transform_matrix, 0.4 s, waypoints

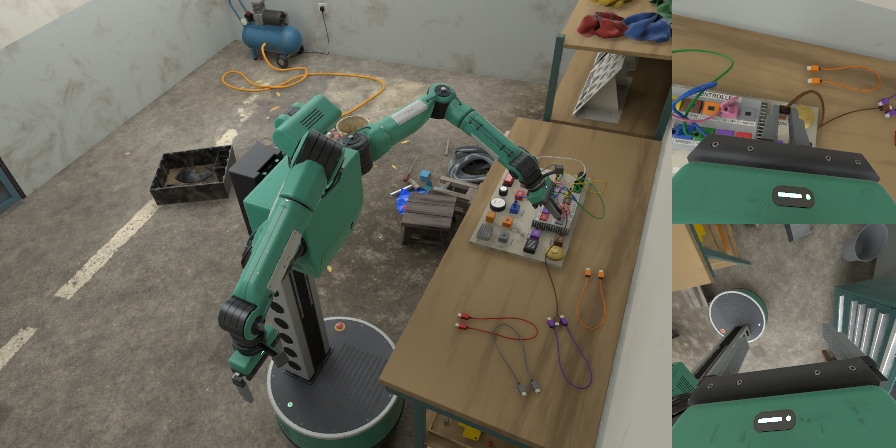R 262 -537 420, 0 0 -100, 0 -100 0, 110. L 679 510 154, 64 0 -77, 1 -100 0, 15. Base. Camera 832 -966 1471, -43 59 -68, 87 49 -12
right matrix: 1.000 0.000 -0.003 0.262 0.000 -1.000 -0.001 -0.537 -0.003 0.001 -1.000 0.420; gripper: 0.110
left matrix: 0.770 0.005 0.638 0.679 0.006 -1.000 0.001 0.510 0.638 0.003 -0.770 0.154; gripper: 0.015
base: 0.000 0.000 0.000

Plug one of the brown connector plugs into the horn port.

right matrix: 1.000 0.000 -0.003 0.261 0.000 -1.000 0.000 -0.537 -0.003 0.000 -1.000 0.420
left matrix: 0.769 0.006 0.639 0.678 0.007 -1.000 0.001 0.509 0.639 0.003 -0.769 0.095; gripper: 0.008
